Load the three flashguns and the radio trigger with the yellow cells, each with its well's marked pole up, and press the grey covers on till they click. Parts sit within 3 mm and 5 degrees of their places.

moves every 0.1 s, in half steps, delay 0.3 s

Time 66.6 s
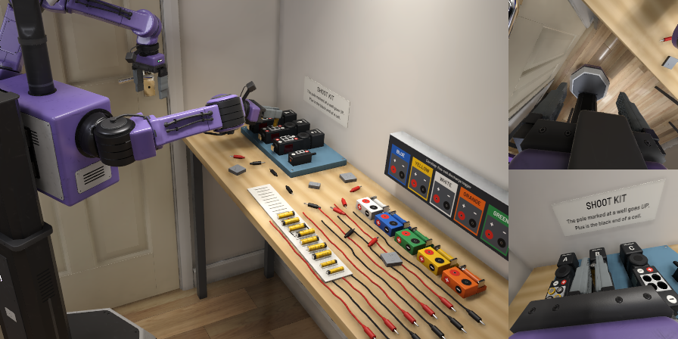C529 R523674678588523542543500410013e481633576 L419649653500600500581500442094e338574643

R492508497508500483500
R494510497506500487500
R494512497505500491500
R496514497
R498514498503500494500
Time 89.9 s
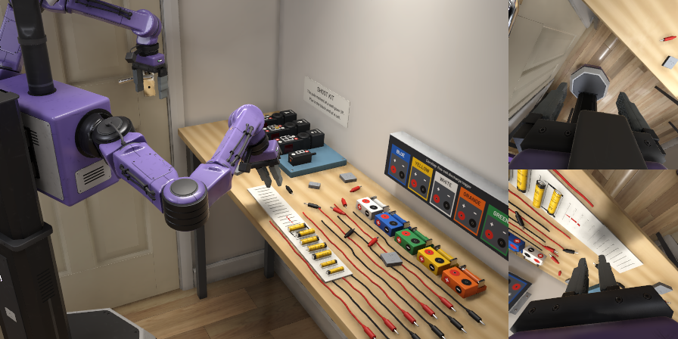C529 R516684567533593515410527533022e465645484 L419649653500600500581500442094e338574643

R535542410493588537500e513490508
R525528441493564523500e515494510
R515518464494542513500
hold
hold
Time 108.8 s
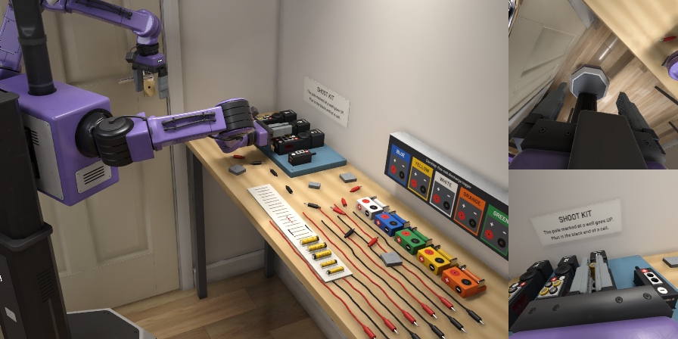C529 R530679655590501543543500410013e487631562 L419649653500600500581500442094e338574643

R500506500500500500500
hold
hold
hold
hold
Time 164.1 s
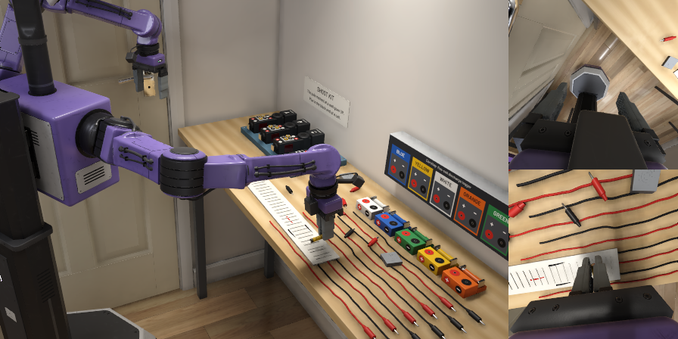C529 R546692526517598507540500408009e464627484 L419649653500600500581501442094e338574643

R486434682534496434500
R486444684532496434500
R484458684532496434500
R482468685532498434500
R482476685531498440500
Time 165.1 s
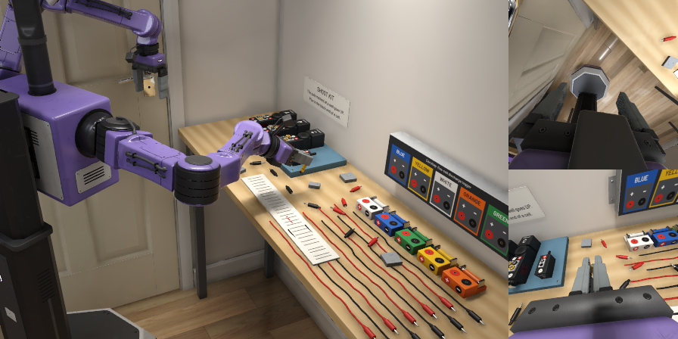C529 R540673592581545538543500410009e471634489 L419649653500600500581500442094e338574643

R502516644e550534643
R502526611e531534611
R504526571e516522573
R505522537
R504514515
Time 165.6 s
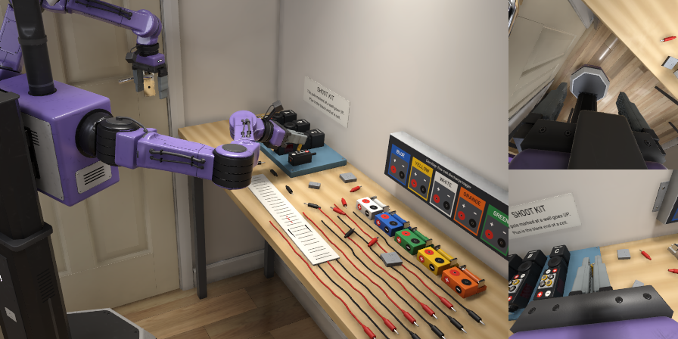C529 R539673625584536540543500410009e488641518 L419649654500600500581500442094e338574643

hold
hold
hold
hold
hold
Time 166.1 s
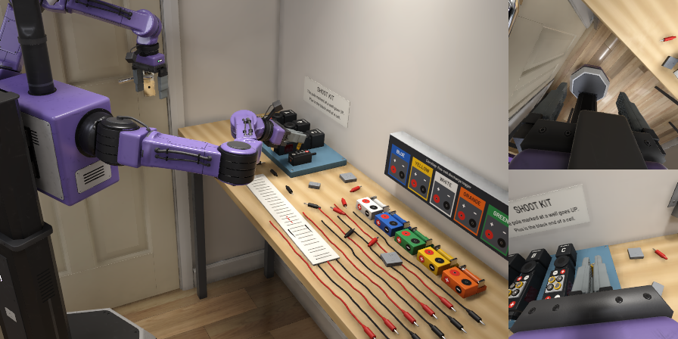C529 R539676632584536540543500410009e490644527 L419649653500600500581500442094e338574643

R502502500
R502506500
R504510503500498498500
R504510503
R502508500503500492500
R498504498508500483500
R494502497512500475500
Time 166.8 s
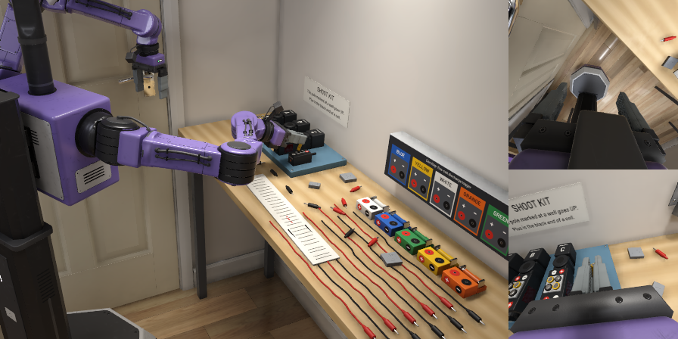C529 R540678633584536540543500410009e490644528 L419649653500600500581500442094e338574643

R490500497514500474500
R490500497514500472500
R490502497514500474500
R491504495512500475500
R492508497509500479500
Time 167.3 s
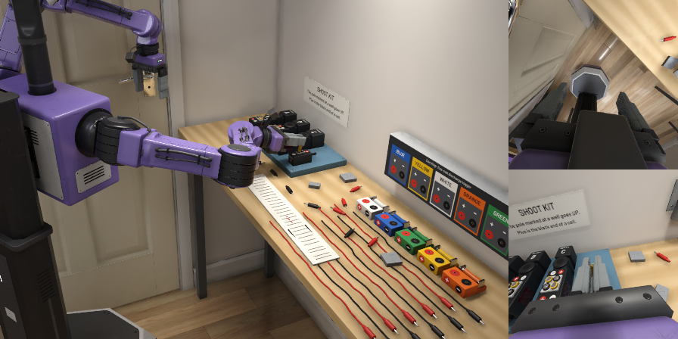C529 R539678632588523542543500410009e490646528 L419649653500600500581500442094e338574643

R492508497508500483500
R494510497506500485500
R494512497506500489500
R496512497
R496514499503500494500
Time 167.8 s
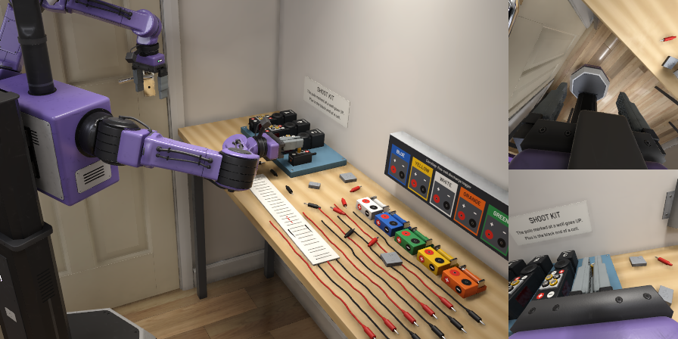C529 R538680631590506543543500410009e489649528 L419649653500600500581500442094e338574643

R498514500
R498514500503500496500
R498512500500500498510
hold
hold
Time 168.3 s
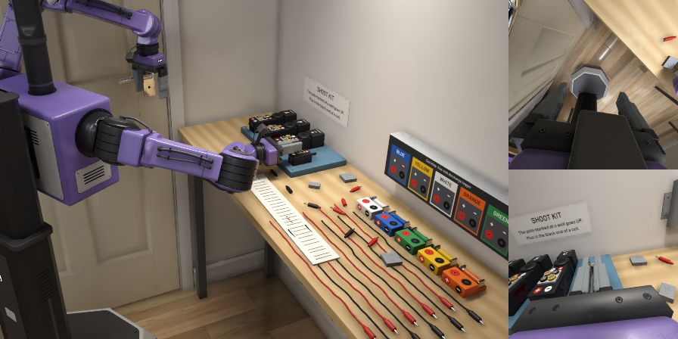C529 R537682631590501543543500410009e489650529 L419649653500600500581500442094e338574643

hold
hold
hold
R499486496494500501500
R496474487484500502500
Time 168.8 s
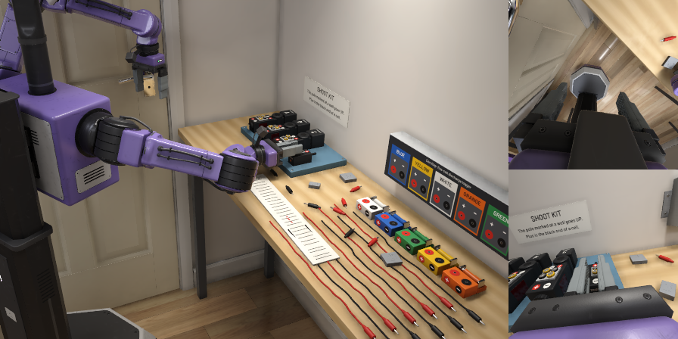C529 R537683631590500543543500410019e489651530 L419649653500600500581500442094e338574643

R488470460456496510500
R478474428426492520503
R469484395401484530500
R459492375387474541520
R452500366384460546500
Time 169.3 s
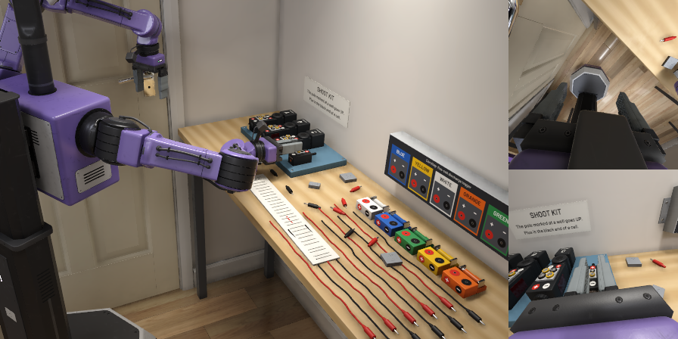C529 R536680628590508543544489411020e489649527 L419649654500600500581500442094e338574643

R447502363385448552524
R445504363393438558500
R445504363398430562523
R447514363408420568500
R448528367417414571504
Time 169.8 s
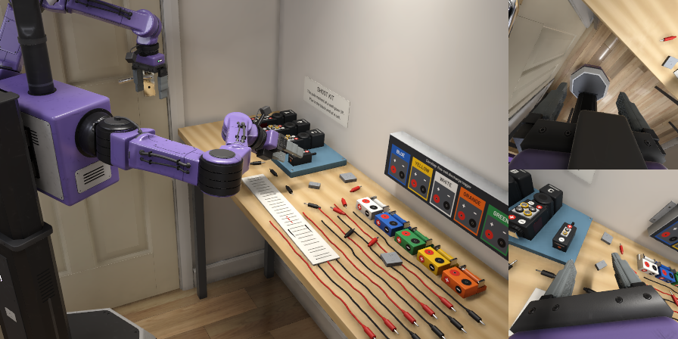C529 R529679603572561534568448447066e482638504 L419649653500600500581500442094e338574643

R455556389431414573500
R464578412443422571500
R477580446462442557500
R488566472476464539500
R493540489489482523500
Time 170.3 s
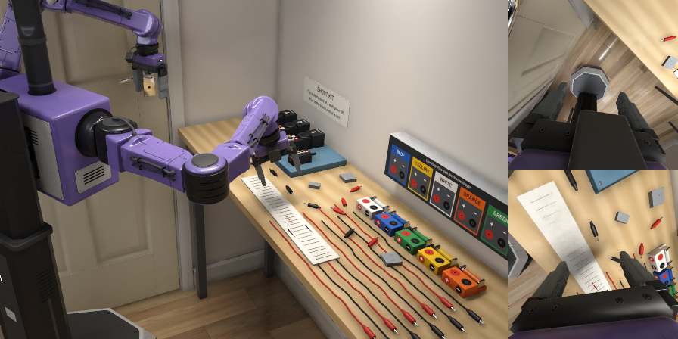C529 R520685578524596512595474518093e475636494 L419649653500600500581500442094e338574643

R497520495495494509500
hold
hold
hold
R500518500
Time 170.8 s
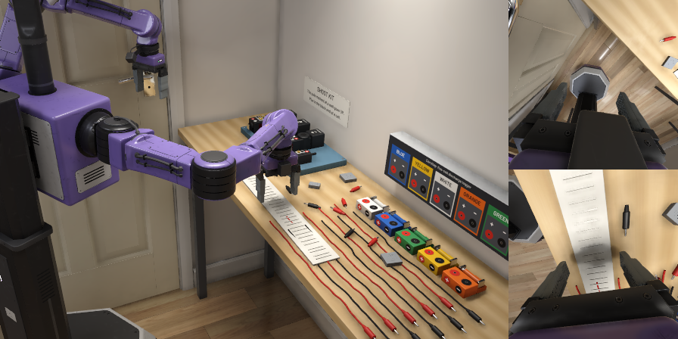C529 R517695573500600500592500540093e479636499 L419649653500600500581500442094e338574643

R500534500
R500544500
R500542500
R500528500
hold
hold
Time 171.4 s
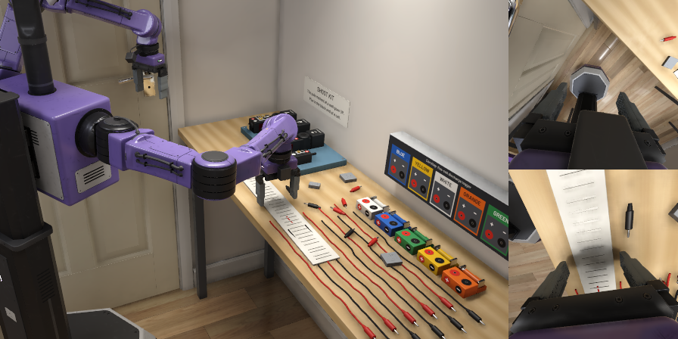C529 R517699573500600500592500540093e479637499 L419649653500600500581500442094e338574643

hold
hold
R500500500500500500477
hold
hold
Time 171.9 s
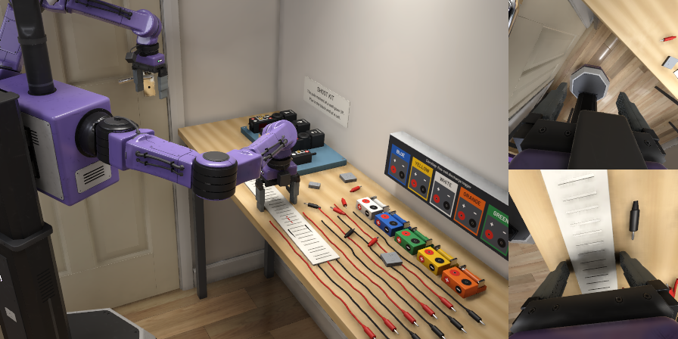C529 R517703573500600500592500540093e479637499 L419649653500600500581500442094e338574643

hold
R501500496500500500494
R504500486
R510500471
R517500450
R521500434e476488468 Le500502500
R525500427
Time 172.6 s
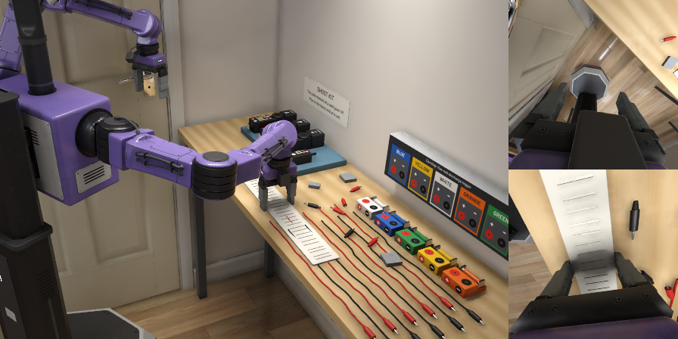C529 R517703573500600500592500540076e479637499 L419649654500600500581500442094e338574643

R522498430
R518498444
R512498461
hold
hold
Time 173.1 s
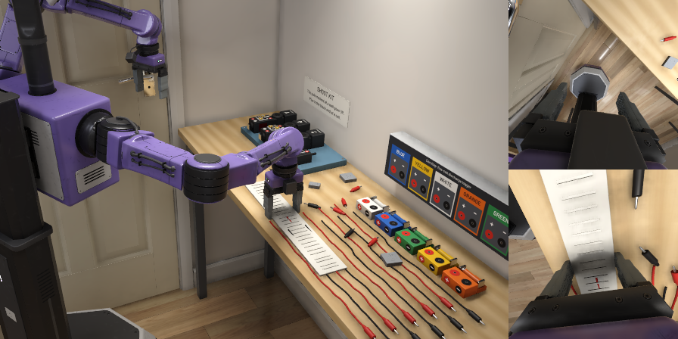C529 R521703562500600501592500540076e474635493 L419649653500600500581500442094e338574643

hold
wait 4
R500496502
hold
hold
hold
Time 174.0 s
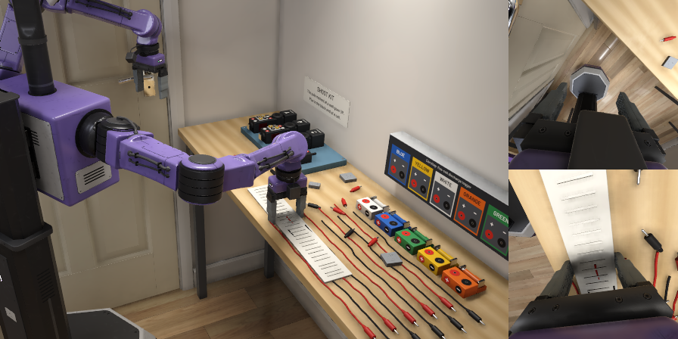C529 R523703557500600501592500540076e472634491 L419649653500600500581500442094e338574643

hold
R498496500498500500512
hold
hold
hold
R500496500
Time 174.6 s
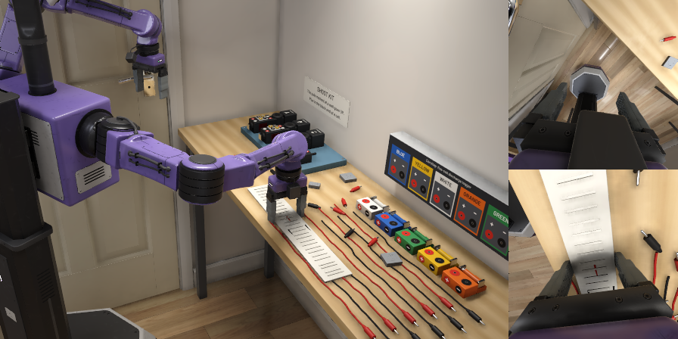C529 R523702557500600501592500540088e472634491 L419649653500600500581500442094e338574643

R500490500
R500476500
R500462500
R500436500500502500500
R500402500500508500500
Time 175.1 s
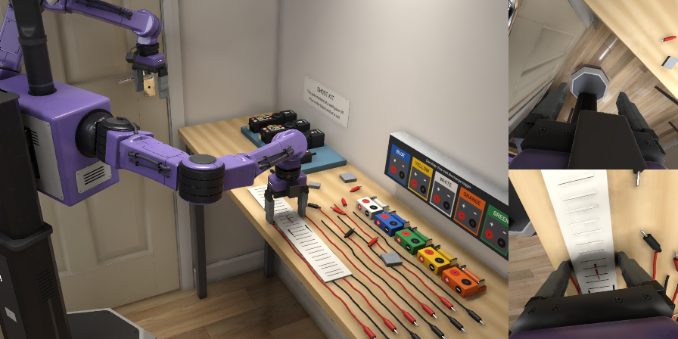C529 R523702557500600500592500540088e473634491 L419649653500600500581500442094e338574643

R485382504500522500500
R462382511500544500500
R437408517500560500500
R418444525500572502500
R414474524500572502500e488498488
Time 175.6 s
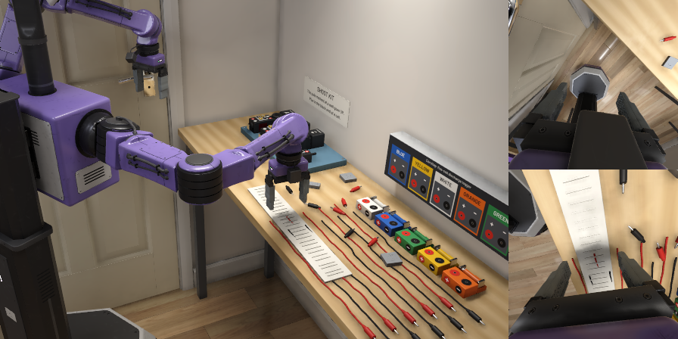C529 R523688557500600500593500536088e472634490 L419649653500600500581500442094e338574643

R420492523500564502500e489496490
R439498518500548500500
R462500511500530500500
hold
hold
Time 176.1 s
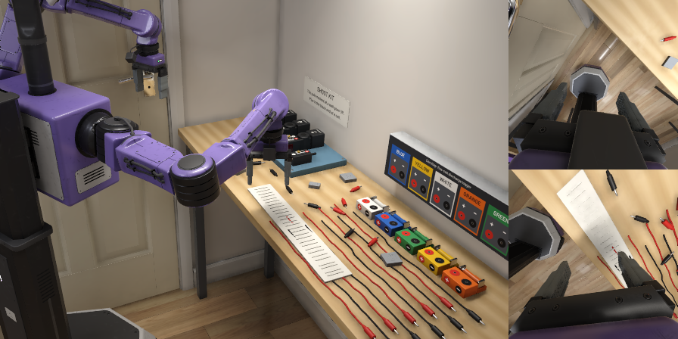C529 R509676561500600500600500494088e470633488 L419649653500600500581500442094e338574643

hold
hold
hold
hold
hold
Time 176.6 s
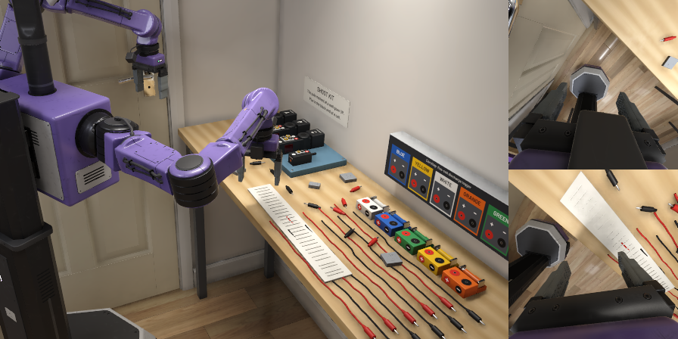C529 R504677563500600500598500481088e469633487 L419649653500600500581500442094e338574643

hold
R500502500
hold
hold
R500500500
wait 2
B500500498
B500500491
B500500481
R500500498 B500500469
B500500459
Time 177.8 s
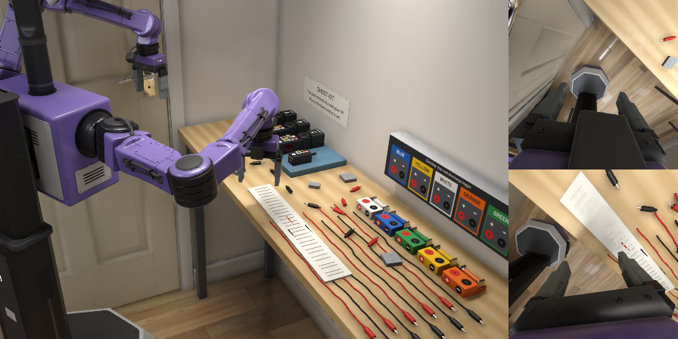C529 R504677562500600500598500481088e469633487 L419649653500600500581500441094e338574643

R500500496 L502500498 B500500449
L502500498 B500500441
B500500434
B500500428
R500500498 B500500422
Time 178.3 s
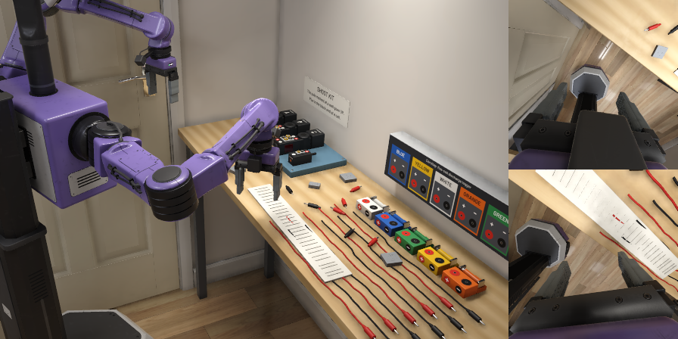C529 R503677542500600500595500468088e459633475 L431649644500600500572500431094e348574645

L500500498 B500500418
B500500416
B500500416
B500500416
R498498501 B500500418
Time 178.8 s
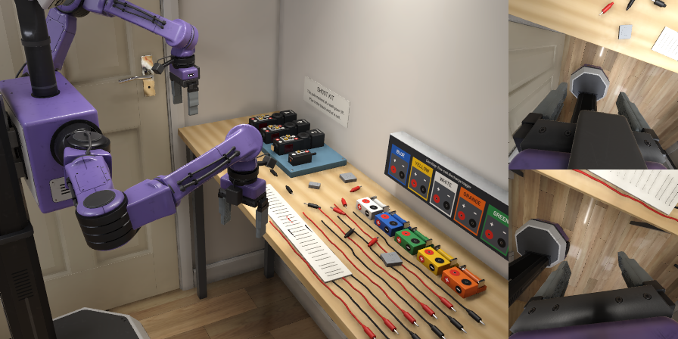C529 R492677504500600500582500443088e433633451 L451649621500600500551500414094e370574644

B500500421
B500500425
B500500431
B500500438
B500500447
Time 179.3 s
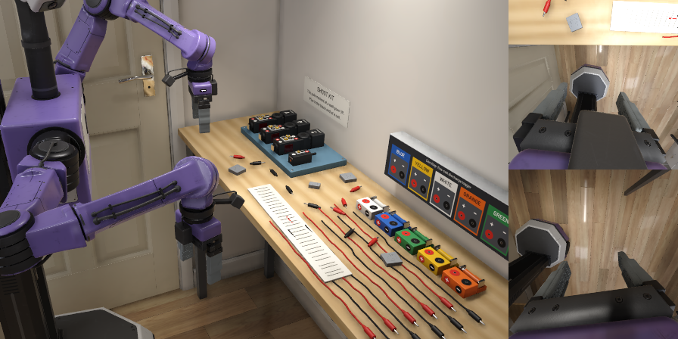C529 R470677467500600500562500422088e397633434 L464649592500600500524501403094e394574637

R501500502 L500498503 B500500456
B500500465
R503500503 B500500475
L500500503 B500500486
R503500503 B503500496
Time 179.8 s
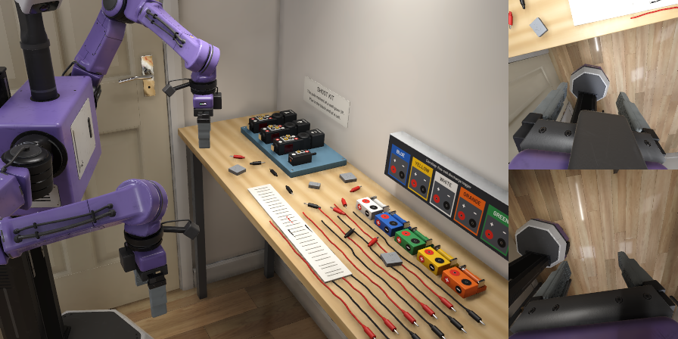C529 R449677447500600500546500411088e369633429 L468649570500600501504501400094e409574628

B511500500
B524500501
B537500500
B549500500
L507504501 B558500500
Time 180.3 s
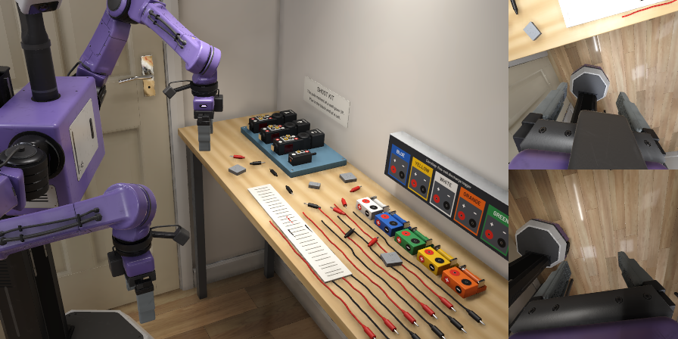C529 R447676444501600500542500409088e365633428 L470649567500600500501500400094e414574626

B564500500
B566500500
B565500500
B562500500
B556500500
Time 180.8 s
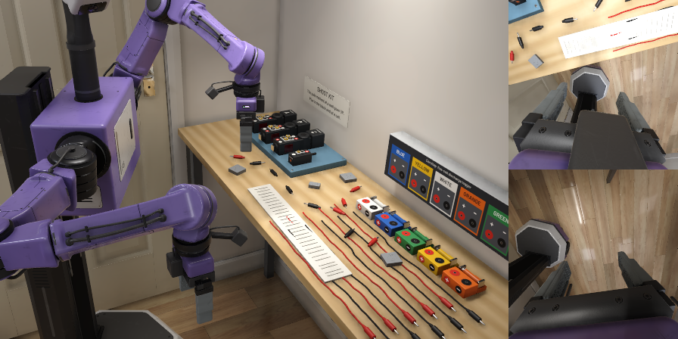C529 R476677444500600500543500410088e391633428 L499649567500600500501500400094e439574626

B547500500
B535500500
B522500500
B509500501
B502500507
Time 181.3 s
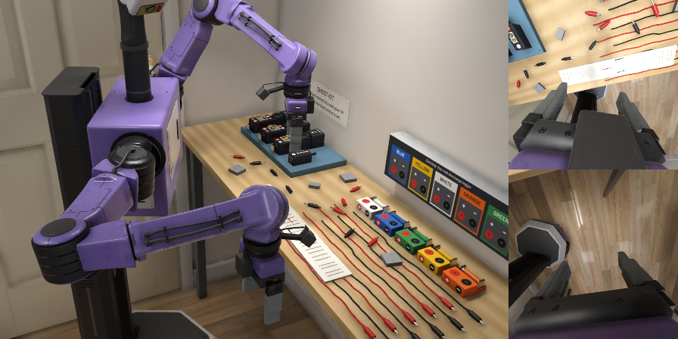C529 R505677444500600500543500410088e421633428 L528650567500600500501500400094e469574626

B499500517
R499498501 B499500529
R504500504 L504502504 B500500540
B500500551
R503498503 B500500560
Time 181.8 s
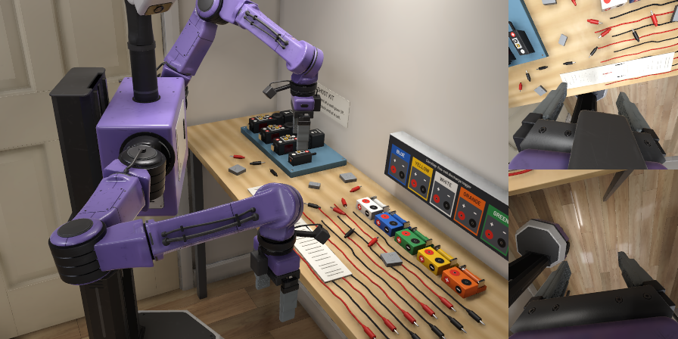C529 R511677447500600500545500411088e429633429 L530649570500600501504501400094e474574627

B500500567
R500498503500498500500 B500500573
L499500503 B500500578
B500500582
R501500502 B500500583
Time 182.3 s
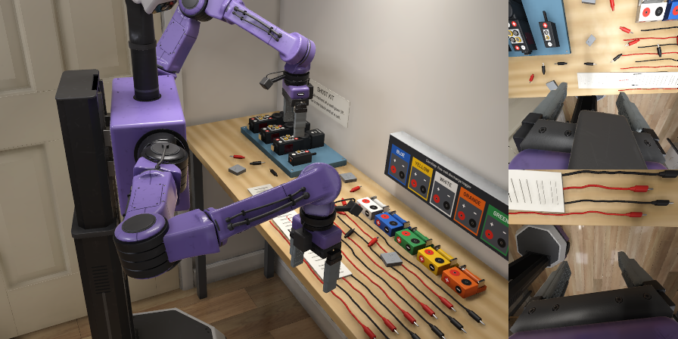C529 R533677468500600500562500422088e454633432 L527649592500600500524500403094e461574636

B500500583
B500500581
B500500577
B500500572
B500500565
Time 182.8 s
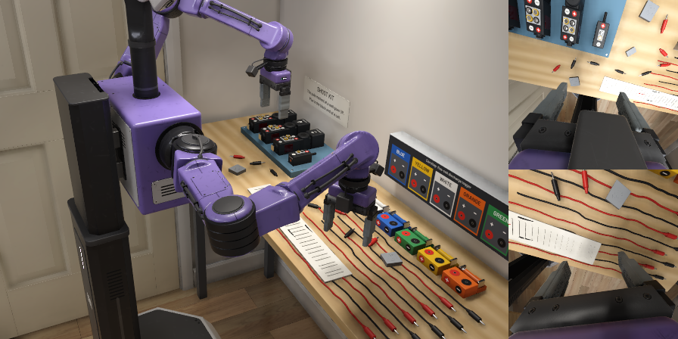C529 R556677505500600500583500444088e490633447 L513649622500600500551500414094e438574644

R498498498 B500500557
B500500548
B500500538
R500500498 L502500498 B500500527
R500500496 B500500515
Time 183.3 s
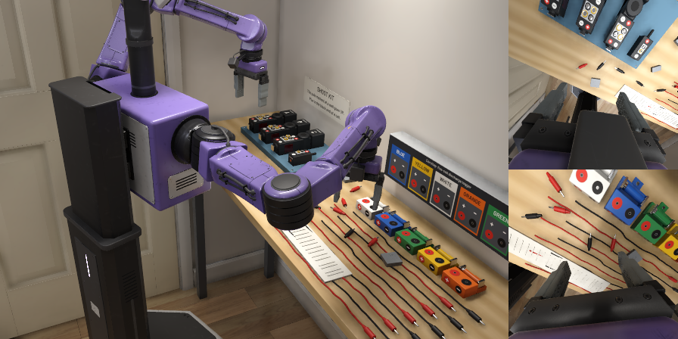C529 R565677538500600500594500465088e516633468 L496649642500600500570500428094e417574646

R500500496500502500500 L502500496
R500500496
hold
hold
hold
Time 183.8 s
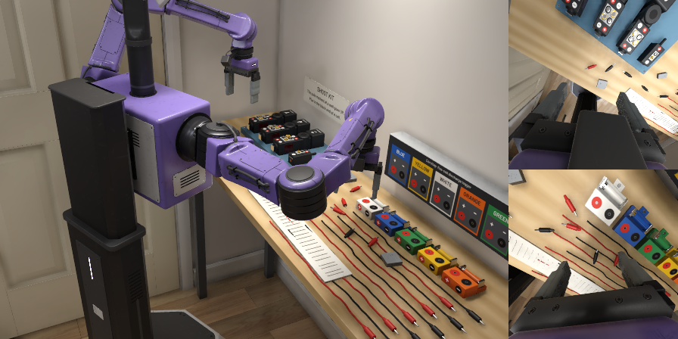C529 R566677548500600500596500471088e524633477 L491649647500600500575500433094e409574645

L500500500500504500500
L498500496500508500500
L498500490500520500500
L497500482500534500500
L495500474500550500500
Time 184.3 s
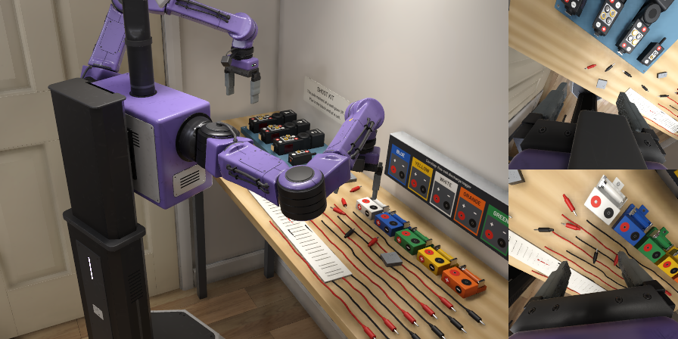C529 R566677547500600500596500471088e524633476 L491649647500600500574500433094e410574645

L495500468500560500491
L495500464500564500500
L495500462500566500493e497512524
L493500462500566500500
L493500462500568500493
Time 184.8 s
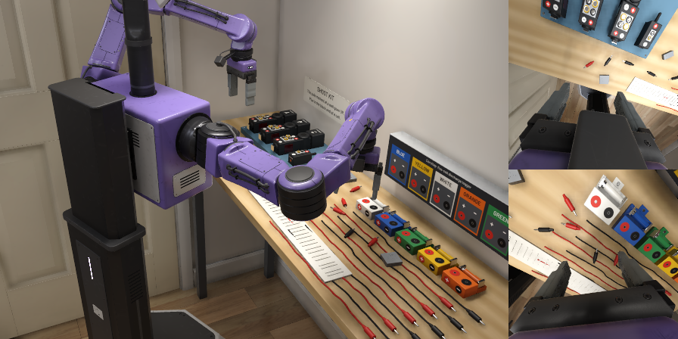C529 R566677547500600500596500471088e524633476 L490649642500600500553500415085e409575647

L493498462498568500500
L493500462498568500493
L493504462500568500500
L495512462500566500497e511520524
L495536462500566500500
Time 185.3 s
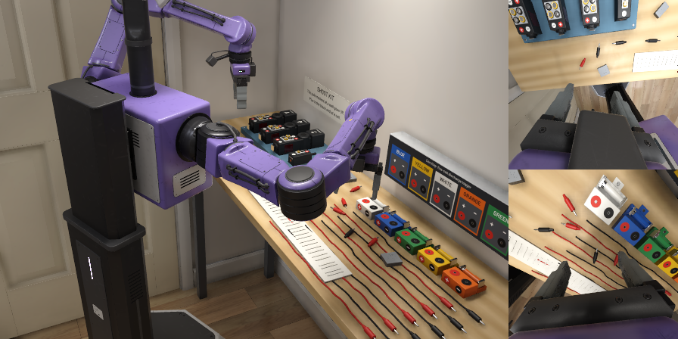C529 R566677547500600500596500471088e524633476 L489649635500600500510500401064e409577651

L495568464500566500500
L495610466500568500500
L495642470500566500500e553560540
L495664476500564500500e561572542
L497672484498556500500e565580540
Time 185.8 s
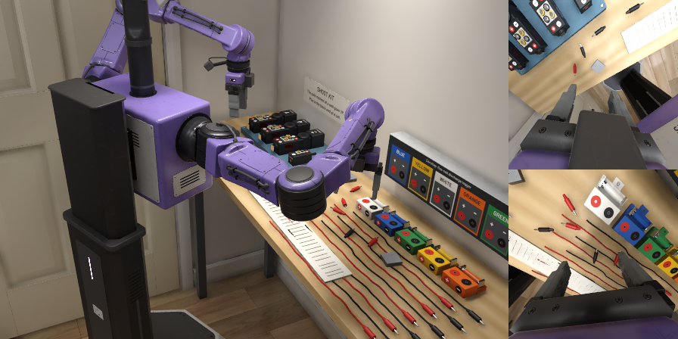C529 R566677547500600500596500471088e524633476 L488656627500600500465500406061e411581655

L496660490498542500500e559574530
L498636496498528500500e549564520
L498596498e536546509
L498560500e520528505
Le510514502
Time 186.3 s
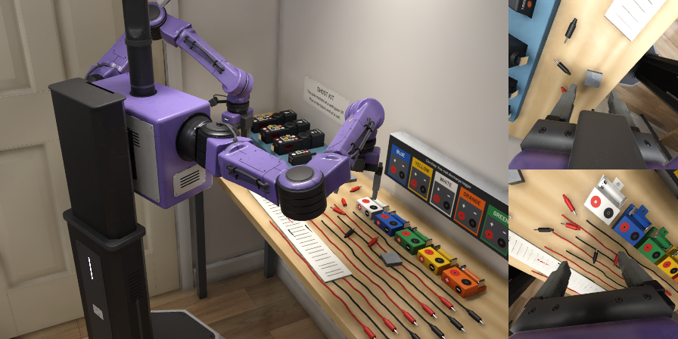C529 R566677547500600500596500471088e524633476 L488686624499600500433499426061e423594663

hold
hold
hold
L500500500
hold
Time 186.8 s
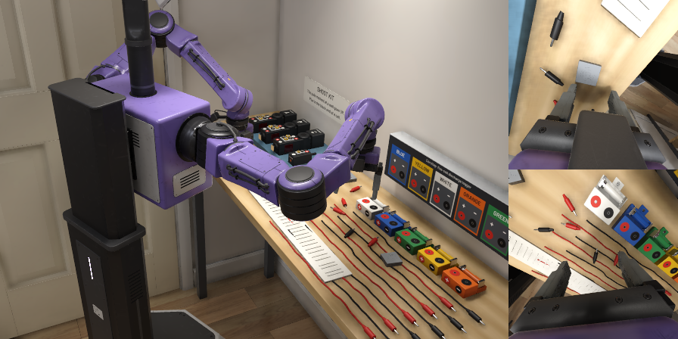C529 R566677547500600500596500471088e524633476 L488697624500600500429499429061e427600664

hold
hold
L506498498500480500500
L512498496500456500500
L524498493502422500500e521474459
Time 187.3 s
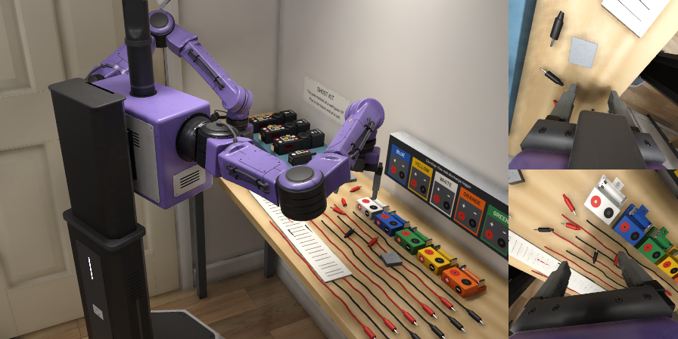C529 R566677547500600500596500471088e524633476 L488697624500600500430499429061e427600664

L534498489502394500500e528470445
L543500485502376500500e534468433
L545500483500368498500e535470425
L547500484500366498500e535472423
L545498485500368498500e533476423
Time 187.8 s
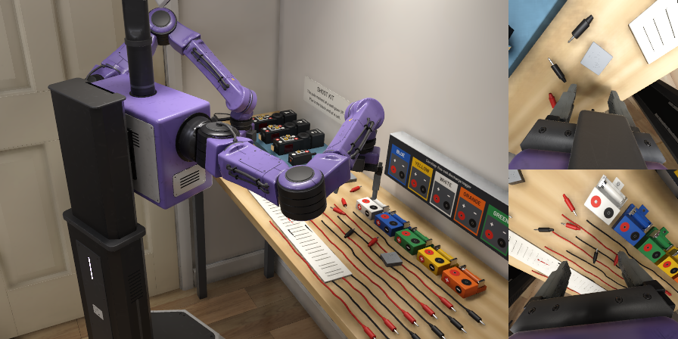C529 R566677547500600500596500471088e524633476 L491696622499600500464500407061e430597659

L536498487500384500500e526482433
L528498491500406500500e520488447
L518500495500440500500
hold
hold
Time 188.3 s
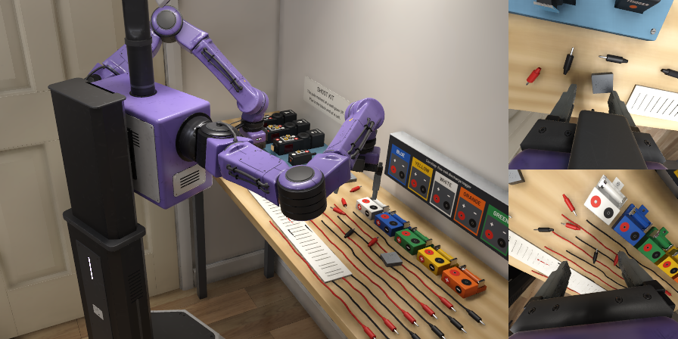C529 R566677547500600500596500471088e524633476 L500696619499600500548500412061e437591645

hold
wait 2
L510504494
L518508491500500498491
L518520491
L510528494500500500496
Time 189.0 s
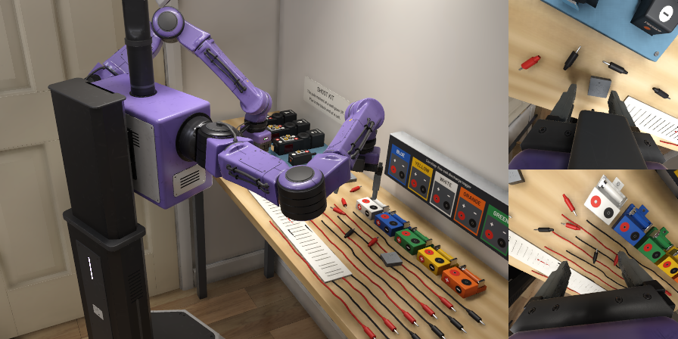C529 R566677547500600500596500471088e524633476 L501696619500600500564500423061e438591640

L504532498500500500500e516520503
L502528500e512520508
L502520500e508516508
L500510500500500500460
L500504500500500500460
